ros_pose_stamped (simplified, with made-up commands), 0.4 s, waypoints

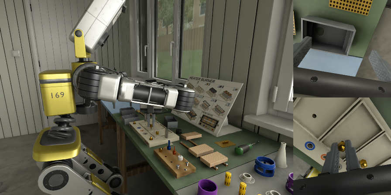R 348 -7 47, 0 0 -100, 88 -48 1, 13. L 289 346 62, 0 0 -100, -100 -2 0, 110. Base. Camera -6 -779 398, 38 89 -23, 92 -39 -1
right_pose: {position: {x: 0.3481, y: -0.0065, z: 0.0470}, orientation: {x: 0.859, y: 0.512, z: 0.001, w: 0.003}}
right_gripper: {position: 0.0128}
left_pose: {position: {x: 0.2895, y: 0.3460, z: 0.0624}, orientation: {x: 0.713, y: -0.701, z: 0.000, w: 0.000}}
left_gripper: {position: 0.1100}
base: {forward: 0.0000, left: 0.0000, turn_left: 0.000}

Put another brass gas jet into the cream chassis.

right_pose: {position: {x: 0.3482, y: -0.0070, z: 0.0408}, orientation: {x: 0.859, y: 0.511, z: 0.001, w: 0.003}}
right_gripper: {position: 0.0079}
